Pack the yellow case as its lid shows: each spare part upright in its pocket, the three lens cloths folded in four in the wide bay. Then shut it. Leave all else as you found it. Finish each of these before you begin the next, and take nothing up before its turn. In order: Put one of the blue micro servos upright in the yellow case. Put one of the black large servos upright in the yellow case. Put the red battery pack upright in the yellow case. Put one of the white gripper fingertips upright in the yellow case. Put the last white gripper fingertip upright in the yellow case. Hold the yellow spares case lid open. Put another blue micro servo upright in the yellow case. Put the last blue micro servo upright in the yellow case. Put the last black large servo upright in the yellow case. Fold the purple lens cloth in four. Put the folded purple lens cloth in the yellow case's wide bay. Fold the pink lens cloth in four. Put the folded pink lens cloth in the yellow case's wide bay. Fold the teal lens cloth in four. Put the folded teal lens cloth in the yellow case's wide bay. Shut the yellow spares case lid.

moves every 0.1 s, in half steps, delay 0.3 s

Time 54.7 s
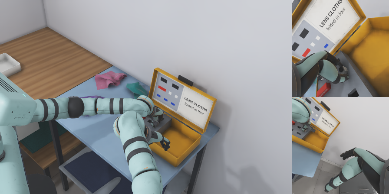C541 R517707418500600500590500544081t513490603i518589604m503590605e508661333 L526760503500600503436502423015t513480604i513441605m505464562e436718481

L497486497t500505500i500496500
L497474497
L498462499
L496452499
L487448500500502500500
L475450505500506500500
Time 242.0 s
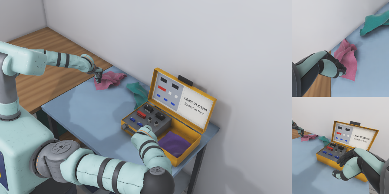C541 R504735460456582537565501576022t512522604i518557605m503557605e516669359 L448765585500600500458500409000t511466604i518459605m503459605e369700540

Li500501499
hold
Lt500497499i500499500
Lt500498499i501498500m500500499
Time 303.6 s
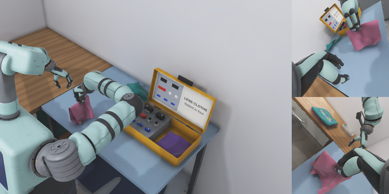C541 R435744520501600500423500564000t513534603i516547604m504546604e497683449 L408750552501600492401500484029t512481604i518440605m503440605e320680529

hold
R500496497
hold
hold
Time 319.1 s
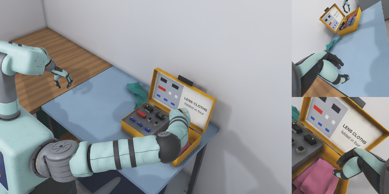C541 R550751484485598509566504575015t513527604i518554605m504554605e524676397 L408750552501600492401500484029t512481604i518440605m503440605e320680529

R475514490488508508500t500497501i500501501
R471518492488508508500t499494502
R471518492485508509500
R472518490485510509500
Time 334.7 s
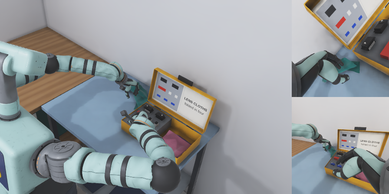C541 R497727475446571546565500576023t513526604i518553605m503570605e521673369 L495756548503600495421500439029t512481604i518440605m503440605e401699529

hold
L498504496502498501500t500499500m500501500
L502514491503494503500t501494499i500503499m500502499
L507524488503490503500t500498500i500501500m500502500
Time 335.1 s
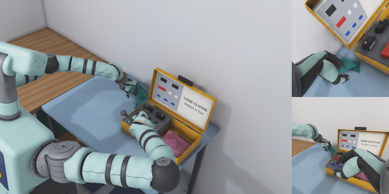C541 R497727476446571546565500576023t513526604i518553605m503570605e521673369 L495756549503600495421500439029t512481604i518440605m503440605e401699529

L508532484503488503500t500496500i500502500
L508536484506486502500t501490498i500506499m500504499
L509536486506488502500t500499500i500500501m500501500
L506536489503492503500t500504501i500499501
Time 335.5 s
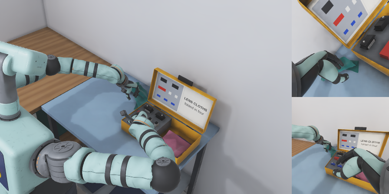C541 R497727476446571546565500576023t513526604i518553605m503570605e521673369 L496760547502600497424499435024t513478604i518442605m503442605e405701526

L502536494502496501500
L500530497
L498520499
L497508500
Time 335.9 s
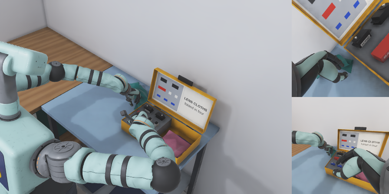C541 R497727475446571546565500576023t513526604i518553605m503570605e521673369 L499770544499600500430500429022t513478604i518443606m503443605e410706520

hold
hold
L497496500
L500496503
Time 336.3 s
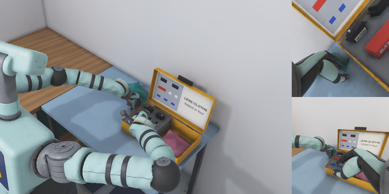C541 R497727476446571546565500576023t513526604i518553605m503570605e521673369 L499774544500600500430500429023t513479605i518443606m503443605e411708519

L503496505
L505496507
L505496507
L505498507
L503496505
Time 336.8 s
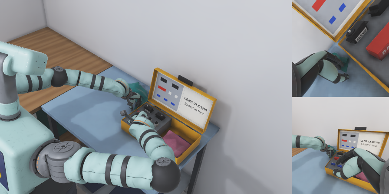C541 R497727476446571546565500576023t513526604i518553605m503570605e521673369 L500774545500600500430500429023t513479605i518443606m503443605e413709517

L500496503
L499496502
hold
hold
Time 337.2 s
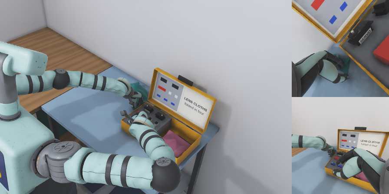C541 R497727476446571546565500576023t513526604i518553605m503570605e521673369 L502774547500600500430500429023t513479605i518443606m503443605e415709514

hold
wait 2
L494496498
hold
hold
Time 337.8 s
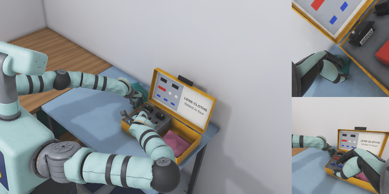C541 R497727476446571546565500576023t513526604i518553605m503570605e521673369 L502774547500600500430500429023t513479605i518443606m503443605e416709514

hold
L497496500t500502500i500498500m500498500
L499496502498498499500
L499496502
L497496503
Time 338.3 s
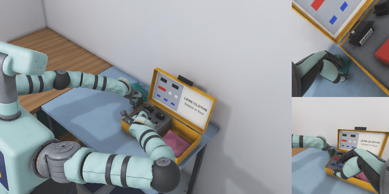C541 R497727476446571546565500576023t513526604i518553605m503570605e521673369 L502774547500600500430500429025t513480605i518442606m503442605e416709514

hold
L496496499501500498500
hold
hold
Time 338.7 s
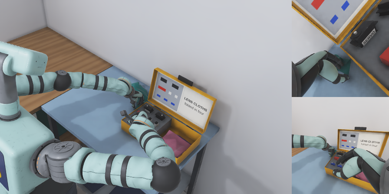C541 R497727476446571546565500576023t513526604i518553605m503570605e521673369 L503774548500600500430500428027t513481605i518441606m503441605e417709513

hold
L496498499
hold
L494498498
L494498498
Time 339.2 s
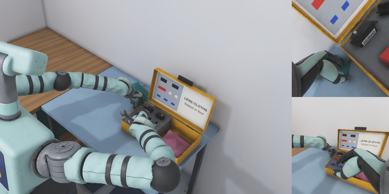C541 R497727476446571546565500576023t513526604i518553605m503570605e521673369 L503774548501600500430500428027t513481605i518441606m503441605e417710513

L496498499
hold
L495500496
hold
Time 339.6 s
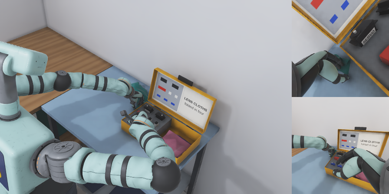C541 R497727476446571546565500576023t513526604i518553605m503570605e521673369 L503774548501600500430500428027t513481605i518441606m503441605e417710512

hold
Lt500494500i500505500m500505500
hold
Lt500494500i500506500m500505500
Li500502500m500501500
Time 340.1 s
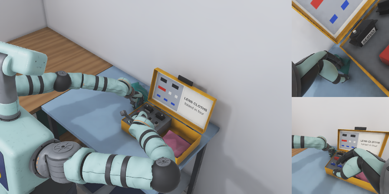C541 R497727475446571546565500576023t513526604i518553605m503570605e521673369 L503774548501600500430501428027t513481605i518441605m503441605e417710512

Lt500494498i500505499m500502499
Lt501490497i500507498m500504499
hold
hold
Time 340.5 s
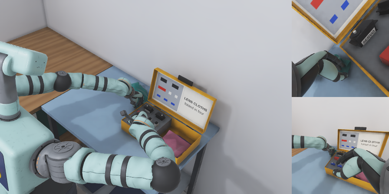C541 R497727475446571546565500576023t513526604i518553605m503570605e521673369 L503774548501600500430501428015t513474605i518446605m503446605e417710512

Li500502500
hold
Lt499501500
Lt499502501i500499500
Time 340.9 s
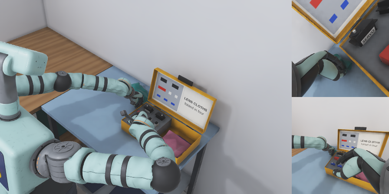C541 R497727475446571546565500576023t513526604i518553605m503570605e521673369 L503775548501600500430500428001t514465602i518453604m503450604e417710512

Lt499503502
Lt500499500i500501500
L496498499t501493498i500505499m500503500
Lt501489496i499507498m501504499
L494500498t501490496i499506498
Li500505498m500503499
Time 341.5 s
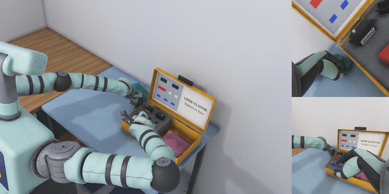C541 R497727475446571546565500576023t513526604i518553605m503570605e521673369 L503775548501600500430500428000t513465602i518454604m503451604e417710512

hold
hold
L496500499i499506498
Lt502493498
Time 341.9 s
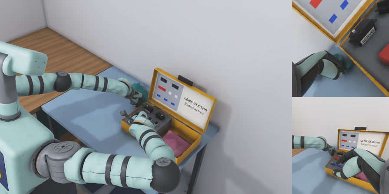C541 R497727475446571546565500576023t513526604i518553605m503570605e521673369 L503775548501600500430500428000t512461601i518455604m503454603e417710512

hold
Lm500502500
Li500507498
L496496499
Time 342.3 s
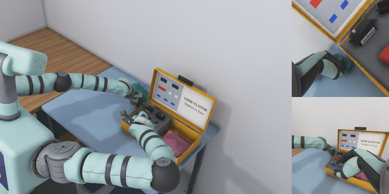C541 R497727475446571546565500576023t513526604i518553605m503570605e521673369 L503775548501600500430501428000t512461602i518456604m503455604e417710512

L493492499t502492496i499507497m500503499
L491488498i499507497
L488480498t502491497i499508497
L487476497m501502499
L488480498t501503503i500502501m500502501
L493488499499500502500t501502503i500503501
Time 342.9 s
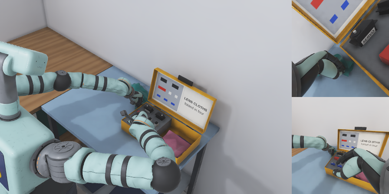C541 R497727476446571546565500576023t513526604i518553605m503570605e521673369 L502774548500600500430500428000t512461602i518456604m503456604e415709515

L496494499t501500502i500505500m500503501
Lt501497499m500501500
Lt501497499i500503499m500501500
Lm500502499
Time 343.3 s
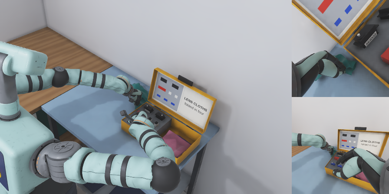C541 R497727476446571546565500576023t513526604i518553605m503570605e521673369 L501771548500600500430500428000t512464605i518456606m503457605e414708516

Lt501497499i499503499
hold
hold
hold
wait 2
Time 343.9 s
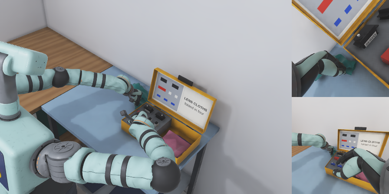C541 R497727476446571546565500576023t513526604i518553605m503570605e521673369 L501771548500600500430500428000t512464605i518457606m503458605e414708516

hold
hold
hold
hold
hold
hold
hold
hold
Lt501498499i500503499
hold
hold
Lt501497499
Lt501496499
hold
hold
Lt501497499
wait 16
L495498496501500498500t501498499i500502499m501500499
L495500493t501504500i500496500m500495500
L494502492503500497500t500511500i501489501m500489501
L492504488503498497500t500514500i501487500m500487500
L492506488503498497500i500490500
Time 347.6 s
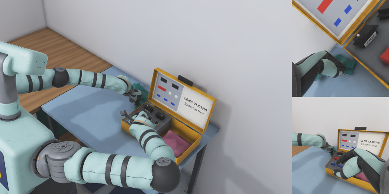C541 R497727476446571546565500576023t513526604i518553605m503570605e521673369 L501771547500600500430500428000t512465604i518456606m503457605e413708517

L493506489504500495500t501505500i499496499
L495502491503500497500
L496500492
L497500495501500498500
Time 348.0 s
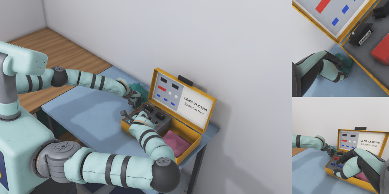C541 R497727476446571546565500576023t513526604i518553605m503570605e521673369 L501773545502600502431503428020t512477604i519444606m503445605e411709519

hold
L496496499
hold
Lt500503500i500497500m500497500
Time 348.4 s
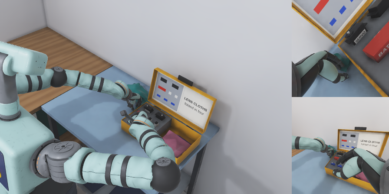C541 R497727476446571546565500576023t513526604i518553605m503570605e521673369 L501774544504600504431506428021t513478604i518444605m503444605e411709519

L499496502t500504500i500495500m500496500
L502496504t500504500
L505496509
L509496515
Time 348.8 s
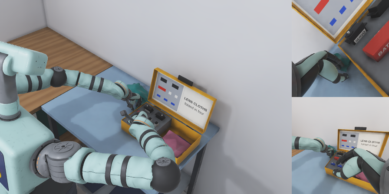C541 R497727476446571546565500576023t513526604i518553605m503570605e521673369 L501774545504600504431505428025t513479604i518442605m503441605e411709519

L510496513500498500500
L508496512
L506496508
L503496505
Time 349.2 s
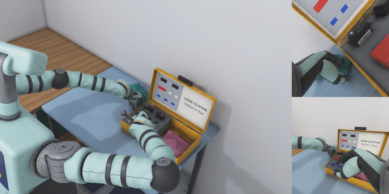C541 R497727476446571546565500576023t513526604i518553605m503570605e521673369 L503774547503600503431505427029t513482604i518439605m503440605e415710514

hold
hold
hold
L496496502
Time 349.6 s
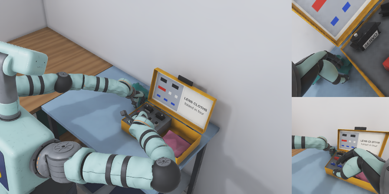C541 R497727475446571546565500576023t513526604i518553605m503570605e521673369 L505774549503600503432505427029t513482604i518439605m503440605e418710510

L497496503
L499494502500502500500
L496494502
L494496501
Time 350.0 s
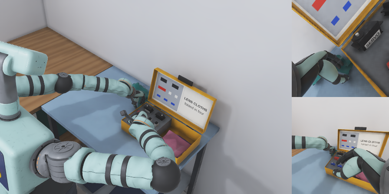C541 R497727476446571546565500576023t513526604i518553605m503570605e521673369 L505774550503600504432505427029t513482604i518439605m503440605e419710509

hold
hold
hold
hold
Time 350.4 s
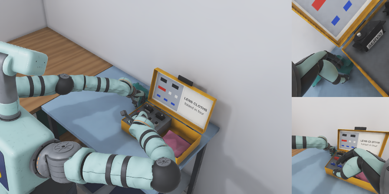C541 R497727476446571546565500576023t513526604i518553605m503570605e521673369 L506774550503600504431505428029t513482604i518439605m503440605e420710507

hold
hold
L493494496
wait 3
L494496498
L494498498
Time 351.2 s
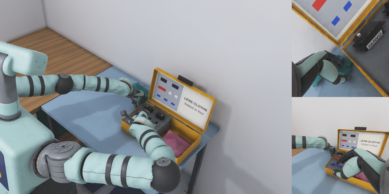C541 R497727476446571546565500576023t513526604i518553605m503570605e521673369 L505774550503600504431505428029t513482604i518439605m503440605e420710508

L494500498
L494502498
L494502498
hold
hold
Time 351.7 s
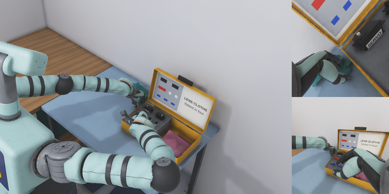C541 R497727476446571546565500576023t513526604i518553605m503570605e521673369 L505774550503600504431505428029t513482604i518439605m503440605e420711507

hold
L496502499
hold
hold
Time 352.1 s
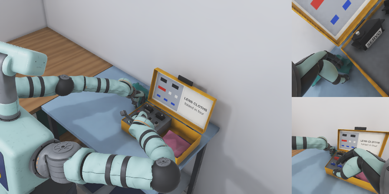C541 R497727475446571546565500576023t513526604i518553605m503570605e521673370 L505774550503600504431505428029t513481604i518439605m503440605e421711507

hold
hold
Lt501498500i500502500m500502500
L493500499t501495500i500504500m500504500
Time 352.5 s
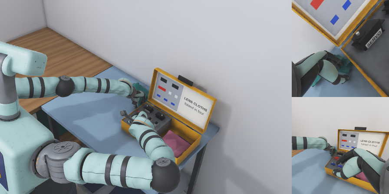C541 R497727475446571546565500576023t513526604i518553605m503570605e521673370 L506774550503600503431505428029t512482604i518439605m503440605e422711505

Li500504500m500504500
Li500505500m500504500
Lt500496500i500505500m500504500
Lt500496500i500504500m500504500
Lt500495500
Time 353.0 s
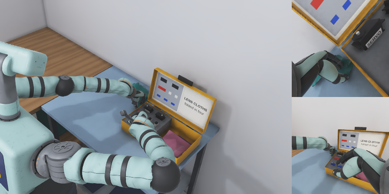C541 R497727475446571546565500576023t513526604i518553605m503570605e521673370 L505774550503600503431505428022t513479604i518445605m503445605e421711506

Lt500497500i499500500m500499500
Lt500495499i500503499m500501500
Lt501491497i500506498m500503499
Lt501490497i500507498
hold
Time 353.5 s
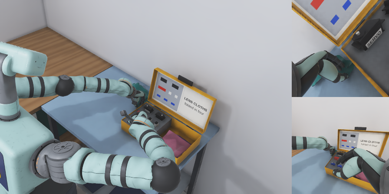C541 R497727475446571546565500576023t513526604i518553605m503570605e521673370 L505774550503600503431505428017t513477605i518447605m503447605e421711506

Lm500501500
hold
Lm500501500
L494498498t500499500i500501500
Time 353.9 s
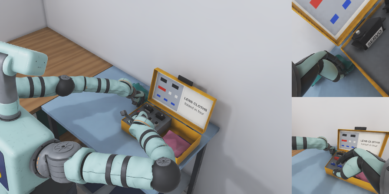C541 R497727476446571546565500576023t513526604i518553605m503570605e521673369 L506775551503600504431505428002t514467602i518454603m503451604e421711506

hold
hold
Lt500501501i500500501m500500501
L493498496t500503501i500498501m500499501
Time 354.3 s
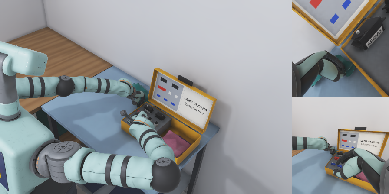C541 R497727475446571546565500576023t513526604i518553605m503570605e521673369 L506775551503600504431505428001t514467602i518455603m503452604e421711505

L488498495t500504501
L483498496t499503501i500498501
L477498497t499503501
L471500497
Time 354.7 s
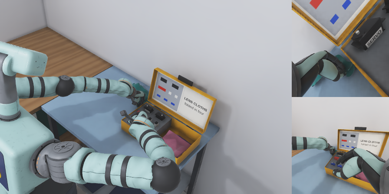C541 R497727475446571546565500576023t513526604i518553605m503570605e521673369 L505775550503600504431505428003t513469603i518454604m503452604e420711508

L467500496t500502501
L461500494i500499501
L457500493
L452500492499502502500
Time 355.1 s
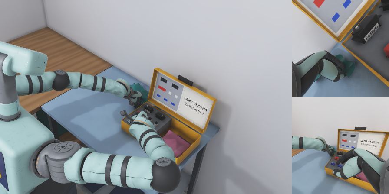C541 R497727475446571546565500576023t513526604i518553605m503570605e521673369 L500775549504600504431506428006t513470603i518453605m503451604e412710517

L449502489499504502500m500500501
L450502488
L450502488499504502500m500501500
L450502488i500501500
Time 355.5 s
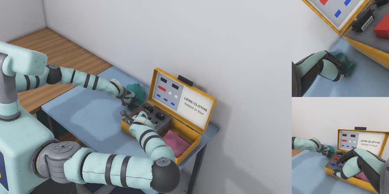C541 R497727475446571546565500576023t513526604i518553605m503570605e521673369 L491774548504600504430506429007t513471604i518452606m503451605e401710526

L450502488497504503500
L452502489497504503500
L452502489497504500500
L452502486497504500500
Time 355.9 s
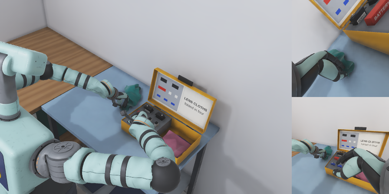C541 R497727475446571546565500576023t513526604i518553605m503570605e521673369 L481774545503600504428505431007t513471604i518452606m503452605e391709532

L452502486497504503500
L450502488497504503500
L452502486499504502500
L453502488499504502500
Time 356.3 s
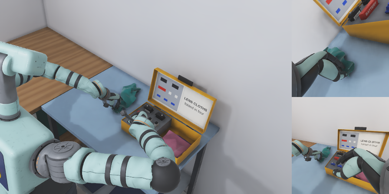C541 R497727476446571546565500576023t513526604i518553605m503570605e521673369 L472774542503600503426504433007t513472604i518452606m503452605e382709536

L458502489497504503500
L462502490
L467502493499502502500
L472502493
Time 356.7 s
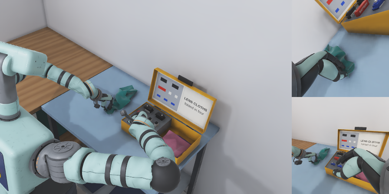C541 R497727475446571546565500576023t513526604i518553605m503570605e521673369 L463774540503600502424503435007t513472604i518452606m503452605e373708538

L479502494499502502500
L484500497
L488500498
hold
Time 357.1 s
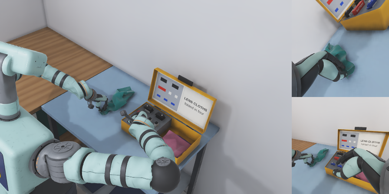C541 R497727476446571546565500576023t513526604i518553605m503570605e521673369 L457774538502600501423503436007t513472604i518452606m503452605e369708539

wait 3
Lt500502501i500498500m500498501
Lt500509501i500490501m500490501
Lt500516500i500482500m500483500
Lt500517500i500480500m500482500
Lt500515499i500482499
